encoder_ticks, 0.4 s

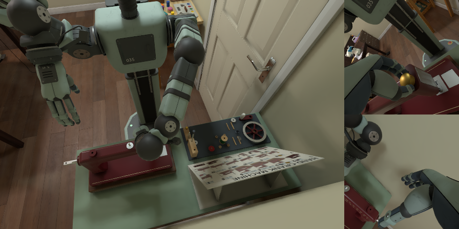R joints 161 38 65 111 78 -24 -21, 437 -187 478, 0 0 -100, 100 0 0, 81, tips 13 -10 103, 18 89 104, 3 90 105, -11 90 102. L joints 113 -10 32 53 -21 -91 -116, 475 -36 242, 1 -1 -100, 97 24 0, 21, tips 13 -24 104, 20 -57 105, 5 -57 105, -9 -36 47. Torso joints 782. Base. Camera 750 -7 849, -52 13 -85, 24 97 0
3884,2481,2785,3309,2933,1779,1813,81,13,-10,103,18,89,104,3,90,105,-11,90,102,3339,1930,2407,2647,1805,1008,727,21,13,-24,104,20,-57,105,5,-57,105,-9,-36,47,782,0,0,2048

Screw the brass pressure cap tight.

3884,2481,2785,3310,2933,1779,1813,81,13,-10,103,18,89,104,3,90,105,-11,90,102,3334,1925,2409,2636,1808,995,726,15,13,-23,104,19,-57,105,5,-56,105,-9,-36,47,782,0,0,2048
